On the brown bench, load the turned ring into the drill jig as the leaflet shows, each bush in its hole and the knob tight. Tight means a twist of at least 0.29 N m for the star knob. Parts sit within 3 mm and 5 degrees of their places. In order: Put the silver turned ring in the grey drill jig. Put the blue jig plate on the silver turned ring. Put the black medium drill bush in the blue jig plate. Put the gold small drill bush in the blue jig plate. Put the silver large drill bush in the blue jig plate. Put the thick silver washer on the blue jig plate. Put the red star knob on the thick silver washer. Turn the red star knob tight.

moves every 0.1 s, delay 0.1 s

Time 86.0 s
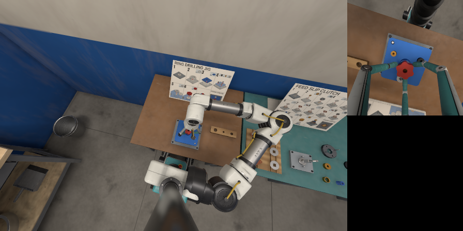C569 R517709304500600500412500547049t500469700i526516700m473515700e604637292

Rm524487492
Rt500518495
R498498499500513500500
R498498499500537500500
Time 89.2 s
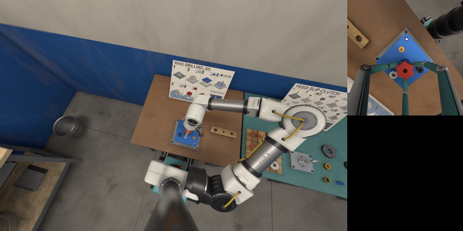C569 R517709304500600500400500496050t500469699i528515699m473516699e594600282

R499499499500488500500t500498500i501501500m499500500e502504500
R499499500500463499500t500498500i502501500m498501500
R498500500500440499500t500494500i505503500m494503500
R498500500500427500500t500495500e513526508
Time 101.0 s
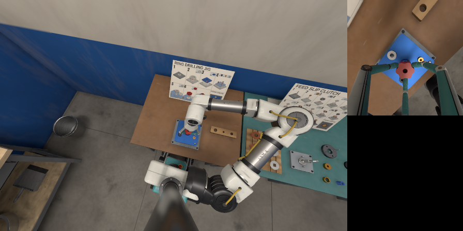C569 R517710304500600500480500402043t500472698i524514699m476514699e600613287

R499498499500579500500
R499499499500580500500t500516496i478490493m520485493e491475490
R498499499500580500500
R499498500500567500500t500508498i489495497m510493497
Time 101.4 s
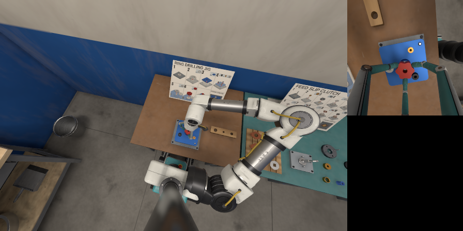C569 R517710304500600500412500453043t500472698i524514699m476514699e597606285

R499498500500543500500t500501500i501500500m500501500
Rt500499500
Rt500499500i501501500m499501500
R498499499500488500500t500498500i501501500m498500500
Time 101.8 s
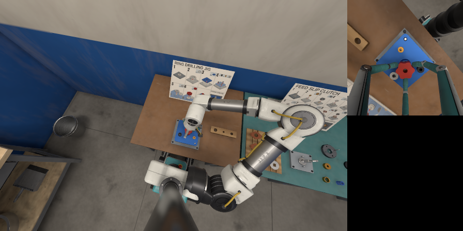C569 R517710304500600500400500499047t500470699i526514699m475516699e595601283

R498499499500464500500t500498500i502502500m497501500
R498499499500441500500t500492500i507504500m493503500
R499500500500428499500i506504500e512523507
R499499500500423500500
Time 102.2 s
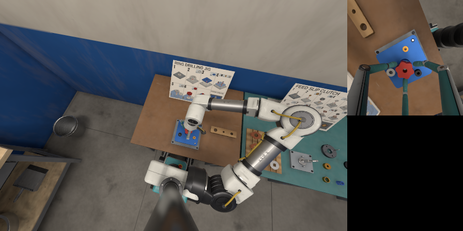C569 R517710304500600500408500460057t500465699i531517699m470518699e596604284

R499499500501422500500
R499499499500421500500e511522504
R499500499500421500500
R499499499500421499500t500500501
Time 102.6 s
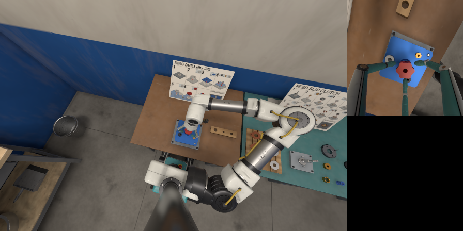C569 R517710304500600500472500404063t500462699i533519699m467519699e599611286

R498499499500421500500e508520504
R499499499501421500500
R499499499500421500500
R499499499500420500500e508518502
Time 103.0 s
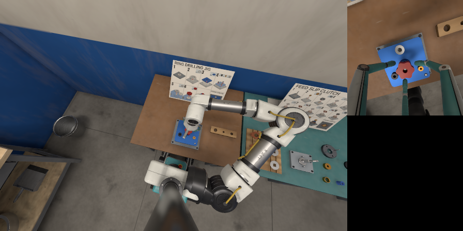C569 R517710304500600500556500417063t500462700i533519699m467519699e601618288

R499499500500420500500
R498500500500421500500
R498499499500421500500e505516502
R498500499500421500500
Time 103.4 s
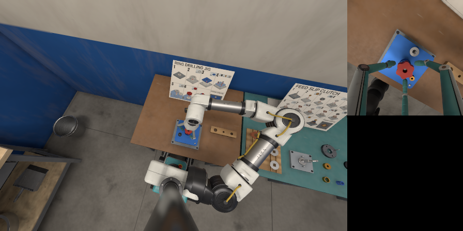C569 R517710304500600500600500491063t500462700i533519699m467519699e603624290

R499499499500421500500
R499499499500421500500e504516501
R499499499500421500500
R498499500500420500500
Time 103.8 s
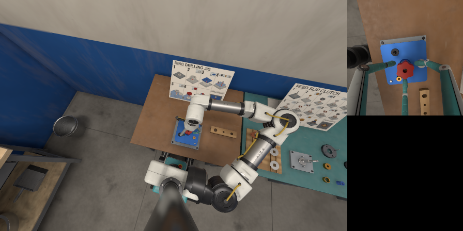C569 R517710304500600500570500571063t500462700i533519699m467519699e603629291

R499499499500420500500e505515500
R499499500500421500500
R499499499500421500500
R498500499500434500500t500506500i496498501m504498501e503511500
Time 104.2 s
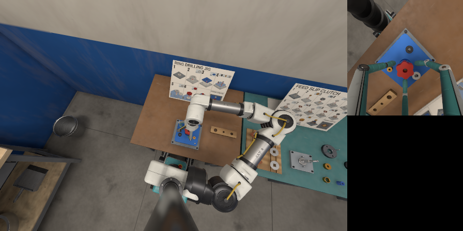C569 R517710304500600500489500599063t500462700i533519699m467519699e604633291

R498500500500458500500t500512500i491495501m509495501
Rt500512500i490494500m510494500
R499499499t500512500i489494500m511494500
Rt500504498i496498498m505497498
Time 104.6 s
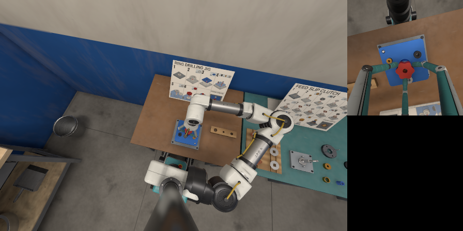C569 R517710304500600500445500584046t500471700i525515700m474515700e604636292

Rt500511496i488493496m514492495
Rt500515495i482488493m520488493
Rt500517495i480487493m521488493
R498498500500503500500t500521493i474484490m527484490
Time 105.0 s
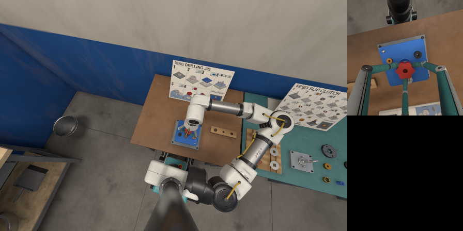C569 R517710304500600500445500583043t500472699i524514699m476514699e604636292

R498498500500522500500t500532488i461477482m540477481
R498498500500544500500t500534487i458476480m542475479
R498498499500561499500e501490497
R498498499500569499500m541474480
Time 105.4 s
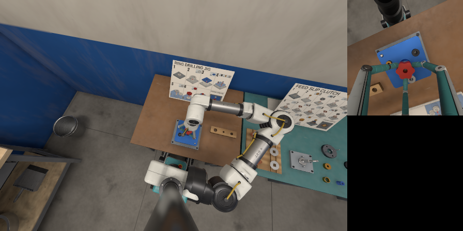C569 R517710304500600500469500595042t500473698i524513699m477515699e604635292

R498498500500571499500
R498498500500572500500e502486494
R499498500500572500500
R499498500500573500500
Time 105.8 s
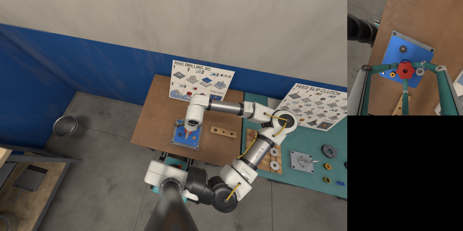C569 R516710303500600500546500589042t500473698i524514699m477515699e603631291

R499498500500573500500
R499498500500573500500
R499498500500572500500e500485494
R499498499500571500500
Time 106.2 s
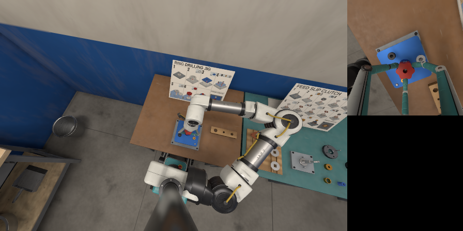C569 R516709303500600500596500528042t500473698i524514699m477514699e603626289

R499498499500565500500
R499498499500556500500
R499498499500546500500
R499498499500539500500
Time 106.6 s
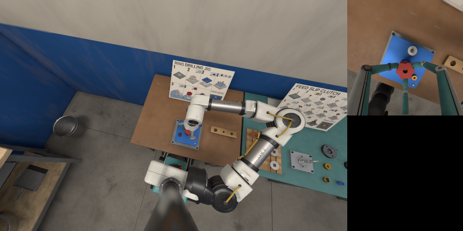C569 R517710304500600500591500459042t500473698i524514699m477514699e602623289

R499498499500534500500e501491495
R499498499500532500500t500533488i457477480m541473480
R499498499500531500500
R499498499500531500500
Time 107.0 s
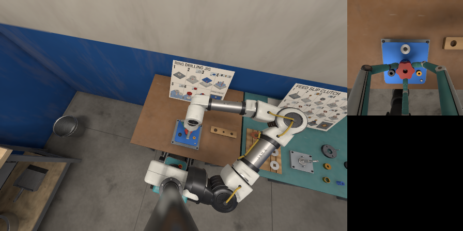C569 R517711304500600500569500427042t500473698i524514699m477514699e602620288

R499498499500531500500
R499498499500531500500
R499498499500531500500
R499498499500531500500e500491495
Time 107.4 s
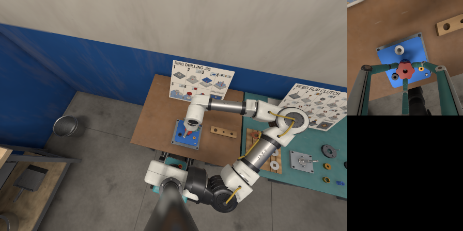C569 R517711304500600500540500408042t500473698i524514699m476514699e601618288

R499498499500532500500
R499498499500532500500
R499498499500532500500m540472480
R499498499500531500500
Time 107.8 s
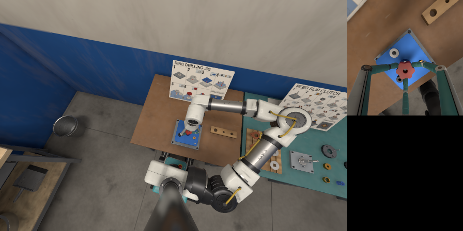C569 R517711304500600500506500400042t500473698i525513699m477515699e601615287

R499498499501531500500
R499498499501532500500i455480480m538470480
R499498499500532500500
R499498499500531500500i453482479m536468480
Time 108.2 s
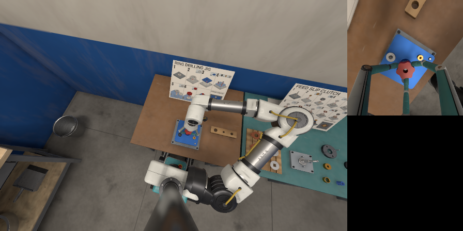C569 R517711304500600500472500404042t500473698i526511699m479516699e600613286

R500498499500526500500e499491495
R499499499500500500500i451485480m533465481
hold
Ri449487480m531463481
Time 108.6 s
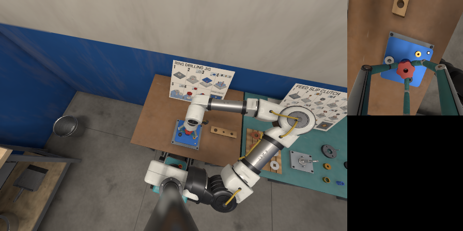C569 R517711304500600500456500410042t500473698i527511699m480517699e599611286

hold
Ri451484479m534465480
Rt501532489i454482480m535469481
Rt500516496i476492493m517484493
Rt500499500i500500501m500500501
Ri501501500m499500500
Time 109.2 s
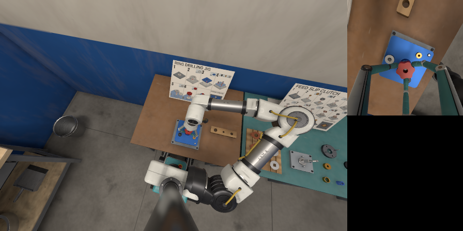C569 R517711304500600500462500408043t500473698i526512699m478516699e599612286

Rt500499500i501501500m498500500
R499499499t500499500i500502500m498500500
R499498499t500497500i501502500m497501500
R499489499t500492500i504505500m492503500
R499475499501500500500t500492501m493502500
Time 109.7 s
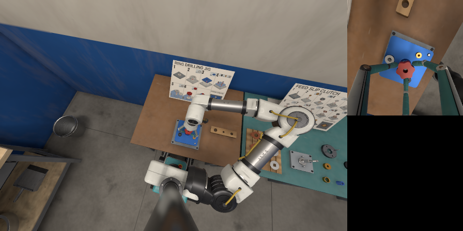C569 R517711304500600500461500408049t500470698i529514699m475517699e599612286

R502464500505496500500t500496501
R506459499510491501500m498500500
R509460499515486501500i500501500
R512463498517484500500
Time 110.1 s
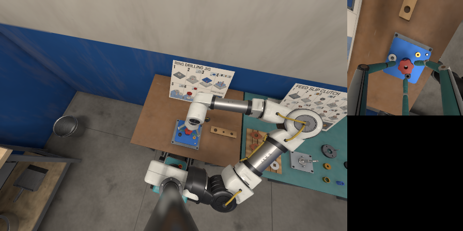C569 R517702304499600504464504407061t500463699i533518699m469519699e602608281

R512465499518483499500
R512467499519483498500
R512467499519484498500
R512468499519484497500
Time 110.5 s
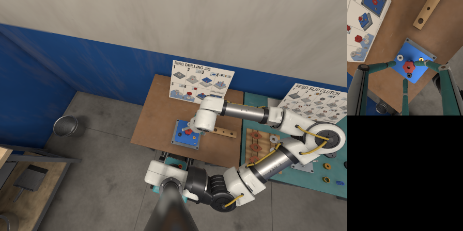C569 R521690306497597523482522404061t500463699i532519699m468519699e608604270

R510472499517486497500
R508477499514488497500
R505485500509492497500
R502491500505496498500
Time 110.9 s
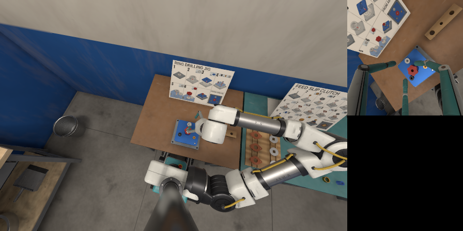C569 R525680307494591541498541409061t500463699i532519699m468519699e614604259

hold
hold
hold
hold
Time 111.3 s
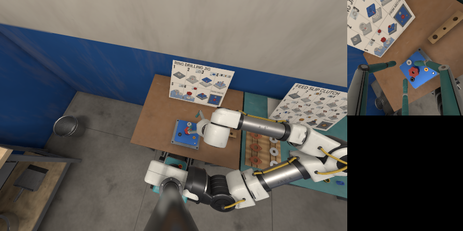C569 R526678308494589545502545411061t500463699i532519699m468519699e615604256

hold
hold
hold
hold
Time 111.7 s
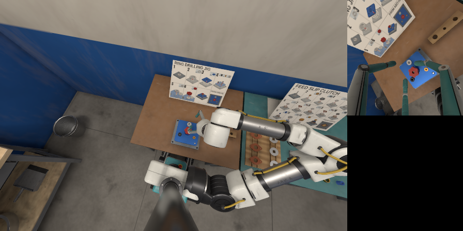C569 R526678307494589545502545411061t500463699i532519699m468519699e615604256

hold
hold
hold
hold
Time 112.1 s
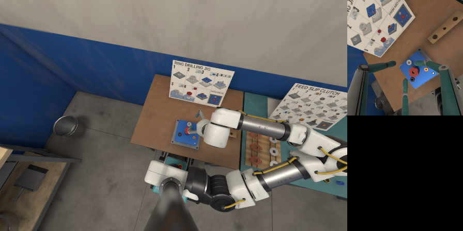C569 R526678307494589545502545411061t500463699i532519699m468519699e615604256

done
